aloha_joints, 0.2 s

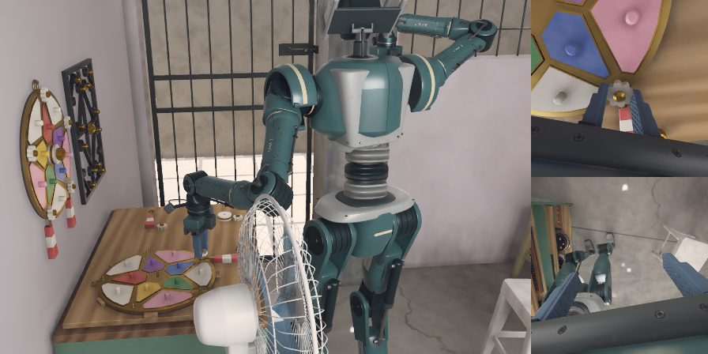R joints -3 113 32 128 -54 97 -132, 285 -304 455, 0 0 -100, 0 -100 0, 110. L joints -55 27 38 122 -134 83 33, 122 461 56, 0 0 -100, 73 -69 0, 30. Torso joints 491. Base. Camera -1118 867 753, 84 -42 -34, -45 -89 -1
[-0.954, 0.464, 0.670, 2.135, -2.343, 1.442, 0.577, 0.28, -0.044, 1.964, 0.566, 2.236, -0.942, 1.695, -2.311, 1.00, 0.491, 0.000, 0.000, 0.000]

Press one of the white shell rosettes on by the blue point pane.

[-0.929, 0.441, 0.666, 2.122, -2.363, 1.452, 0.554, 0.00, -0.044, 1.965, 0.567, 2.235, -0.941, 1.695, -2.312, 1.00, 0.491, 0.000, 0.000, 0.000]
